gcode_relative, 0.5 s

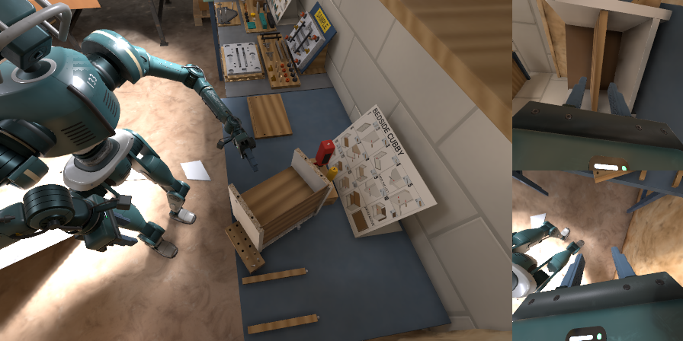R 380 -237 1129, 12 16 -98, 81 -59 0, 50. L 564 162 965, 73 -68 -10, 1 16 -99, 40. Base. Camera 740 -296 1712, -19 50 -85, 93 36 1

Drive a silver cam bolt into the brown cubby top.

T2 G91 G1 X17.4 Y-24.7 Z-10.9 A-6.9 B0.4 C6.0 S39.8
